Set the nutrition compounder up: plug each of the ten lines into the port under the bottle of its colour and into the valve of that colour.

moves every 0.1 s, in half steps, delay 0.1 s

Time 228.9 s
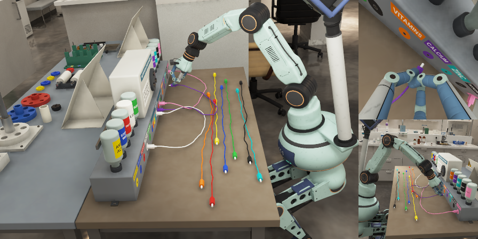C528 R478673687446584505489488599005t500493646i489494627m493511649e570587630

R500498500499500502500
hold
hold
hold
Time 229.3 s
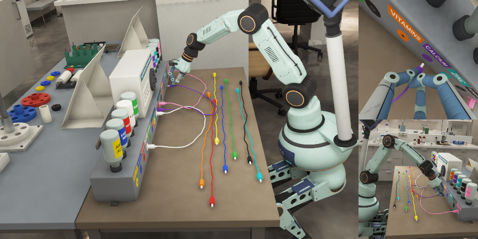C528 R477674687446584504489488599005t500493646i489494627m493511649e569587630

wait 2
R497500500500502500500
R493500500500504497500
R490500500
R488500499500504497500
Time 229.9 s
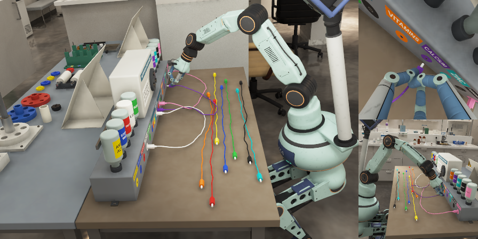C528 R476674687447584505490488599005t500493646i489494627m493511649e569587630

R488500499500504497500
R487500497500504497500
R488500499
R490500500
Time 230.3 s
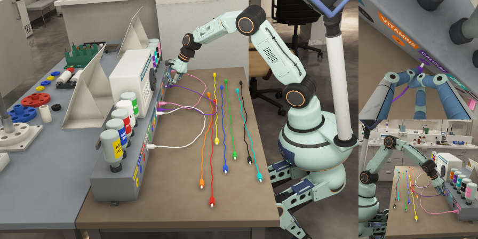C528 R473674686448585506493488599005t500493646i489494627m493511649e567588631

R494502501500500503500
R497504500501500511500
R499502502501496511500
R496498505500488497500
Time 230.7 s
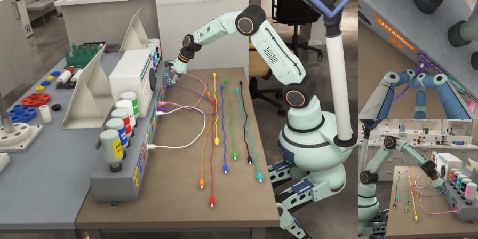C528 R472674686445583507493488599005t500493646i489494627m493511649e567589631

R493496502498490483500
R491494498499504479500
R492496494501516488500
R495502494502520504500
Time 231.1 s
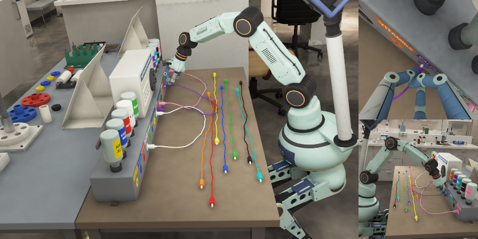C528 R471673687453588505490489599005t500493646i489494627m493511649e565590632

R498506496502512514500
R499504502502496514500
R494502505500490507500
R490502503498492499500
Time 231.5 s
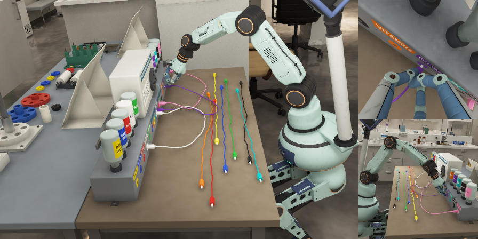C528 R471673687447584508495488599005t500493646i489494627m493511649e567589630

R489500501499498494500
R487500500499500494500
hold
R493502500502500501500
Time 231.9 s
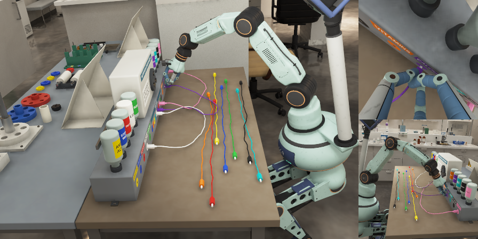C528 R470673687450586506493489599005t500493646i489494627m493511649e565590632

R496504499
R497504500500500503500
R498502499
hold
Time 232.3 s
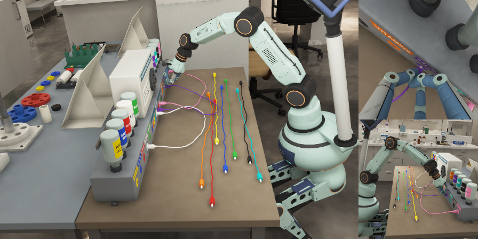C528 R470673687449586507493488599005t500493646i489494627m493511649e565590632

hold
hold
Rt500483500m492505501
Rt500487497m488507500
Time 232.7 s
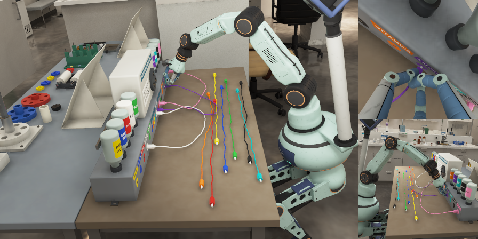C528 R471673687449586507493488599006t500493646i489494627m493511649e566590631

Rt500487497m489507500
Rt500489500m493503500
R500500500t500495503m498497499
Rt500499503m500495498
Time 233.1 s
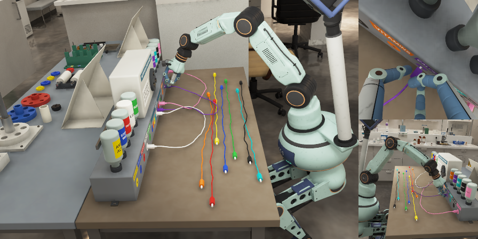C528 R470674687449586507493488599024t500476644i489494627m482517649e565590631

Rt500502502m500495498
Rt500502501
hold
hold
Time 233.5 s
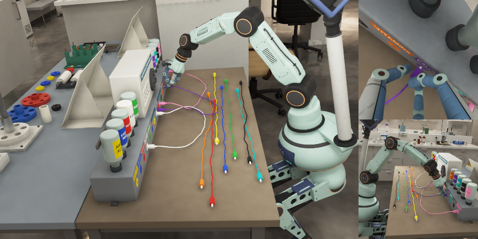C528 R470674687449586507493488599021t500477647i489494627m483511647e565590631

R513496500503496500500
R526492499507488498500
R528490499518464496500
R522492501532440494500
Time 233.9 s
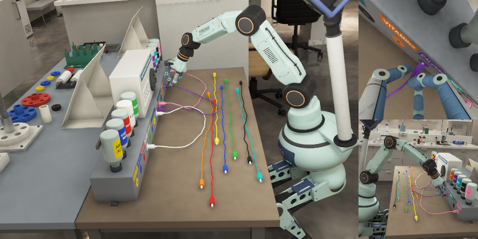C528 R474672686449586506486484598021t500477647i489494627m483511647e567589631

R514496501542426492500
R510496500544418491500
R506498499547410491500
R502500501547412491500
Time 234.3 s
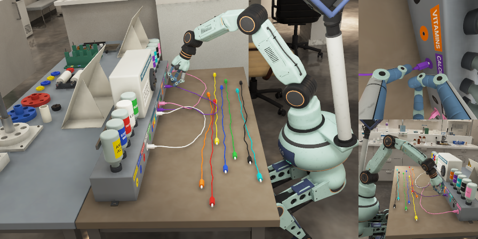C528 R477671686451587504436460565021t500477647i489494627m482511647e569587630

R500500500544420491500
R498500499535434494500
R498500499521462496500
hold
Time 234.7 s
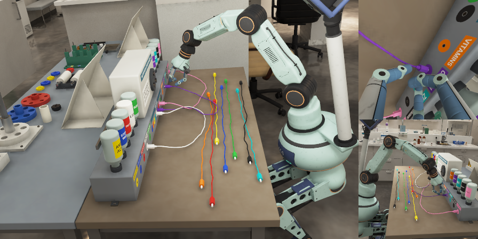C528 R477671686453588504412453510021t500477647i489494627m482511647e568588631

R500500500500498500500
hold
hold
Rt500508501i509505496m502498491
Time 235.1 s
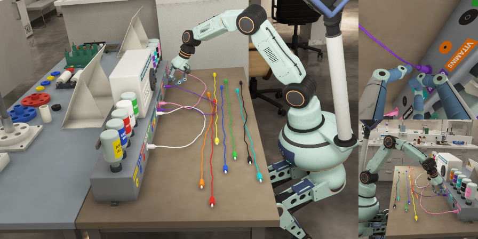C528 R477672686453588504412453507021t500477647i489494627m482511647e568588631

R498502499500502500500t500520500i527516482m502498467
R497508498t500519500m500499465
R495512496t500513499
Rt500506499m496502493
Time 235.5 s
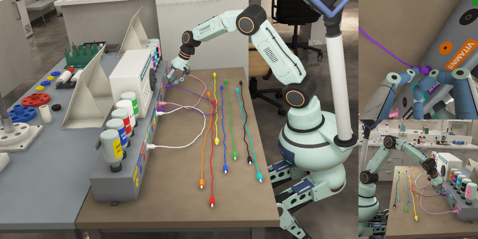C528 R476673686454588504412453508007t500495648i512507610m486508614e568588631

Rt500504499m498501496
R497500500
R493500502t500501500
R490500503
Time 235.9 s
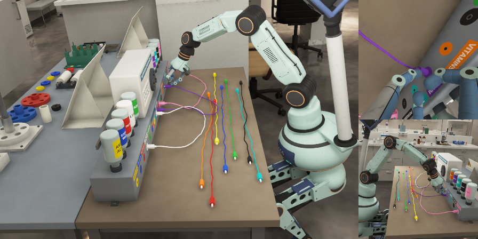C528 R476673686453588504412453508009t500500647i516510609m484509609e567589631

R490498503
R490496503
R490496503t500503498
R486494502t500505497
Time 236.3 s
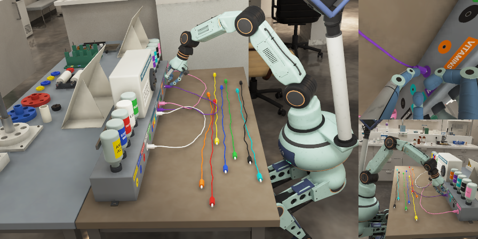C528 R474673687454589504412454508012t500496649i516510609m483509608e566589632

R483492502t500507496
R482494501t500508496
R482498501
Rt500512494
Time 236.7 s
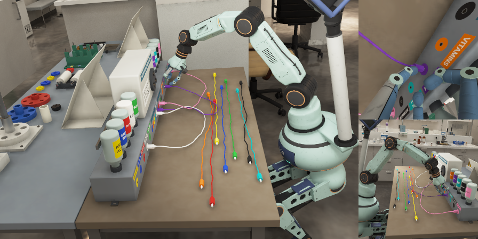C528 R473671687454589504411454508015t500491651i516510609m483509608e566590632

R483502499t500514493
R482502501t500516492
R479502501t500519491
R479502501t500521490
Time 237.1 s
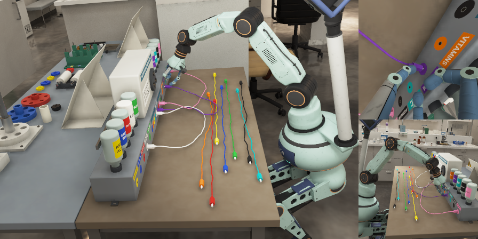C528 R472671687455589504411455508018t500486652i516510609m483509608e565591633

R477502500t500524489
Rt500525488
R480500500t500528486
R480500500t500530485
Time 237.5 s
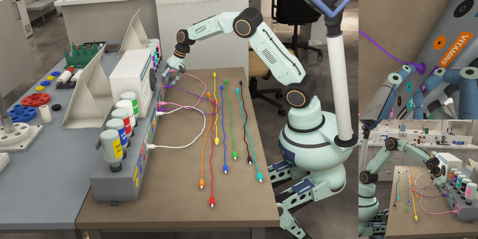C528 R471671687456590504411456508020t500484653i516510609m483509608e564591633

Rt500532483
R479500501t500533482
R477502500t500534480
R477506500t500533479
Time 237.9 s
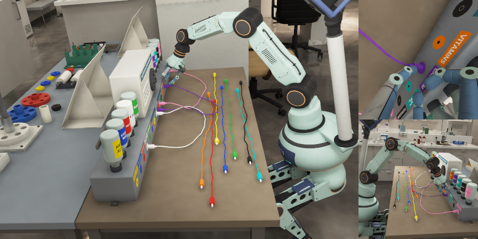C528 R471670687456590504411456508016t500489652i516510609m483509608e564591633

R481506498t500533478
R501512498t500533477
R522514497t500533477
R521496496t500529478
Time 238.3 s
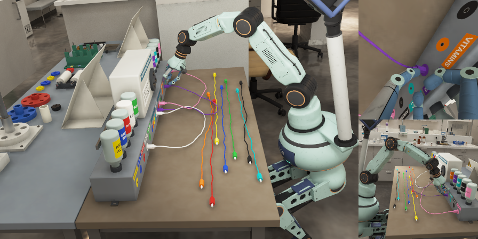C528 R473673687456589504411455508009t500500646i516510609m483509608e565591633

R514482498t500504497
R506484499t500487511
Rt500484513
Rt500487509
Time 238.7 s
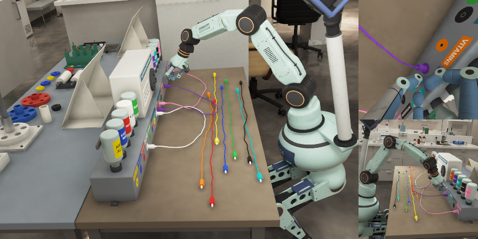C528 R476670686454588504412453508018t500513638i516510609m483509608e568588631

Rt500490507
Rt500500499i491494503m509495503
Rt500493500
Rt500482504i491494503m509495503
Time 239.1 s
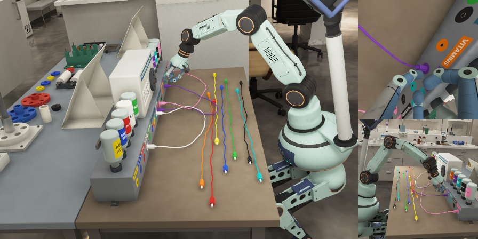C528 R476670686453588504412453508006t500504643i513507611m487507610e568588631

Rt500483504i490495502m510495502
Rt500483502i490495501m509495502
Rt500491500i489495501m508496503
Rt500496498i489496501m507498504
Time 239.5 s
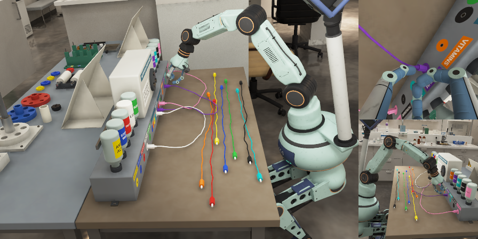C528 R476670686453588504412453508005t500483647i507501619m492502618e568588631

Rt500502497i488497501m507500504
Rt500504496i488497500m506501505
Rt500505496i488497500m504501505
Rt500504497i488496500m503502506
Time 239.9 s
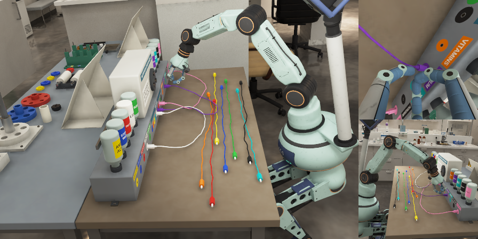C528 R476670686454588504412453508002t500485643i503499628m492501628e568588631

Ri488496499m502503506
Rt500501499i488495496m501503506
R500498500m501504506
R505486496502500501500t500502499m500503506
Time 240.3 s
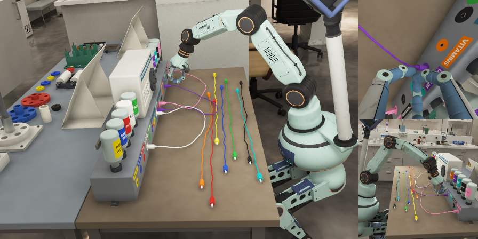C528 R476670686454588504412453508006t500485642i496496632m488505638e568588631

R512472491502500504500m498502506
R515470471m495502506
R515478451499498502500m495502505
R514486430496494499500
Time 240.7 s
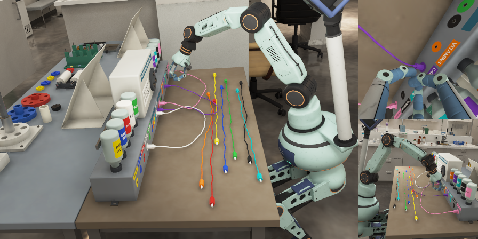C528 R478665682452587505413451507011t500487641i490494627m486508645e571585627

R515490418494494498500m499501501
R515492405492492497500
R515496398492492497500
R515498395491492498500t500499501
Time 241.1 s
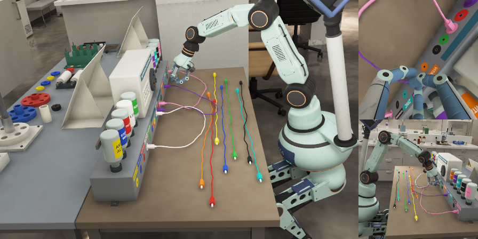C528 R481663663453588499412453505013t500487641i490494627m484509647e578581619

R514498393490490497500
R515500395490490497500t500498502
R513500394490490497500
R513500394490490497500
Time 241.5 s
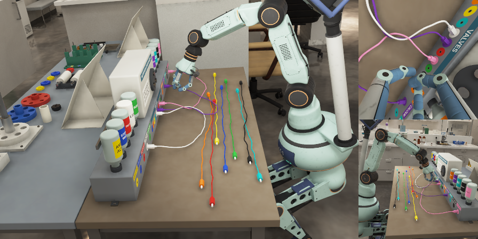C528 R484663640454588490411454502014t500486643i490494627m484509647e585577612

R514502393489488494500
R514502393489488494500t500499501
R513502394488488496500t500498501
R513500394488488496500t500497502
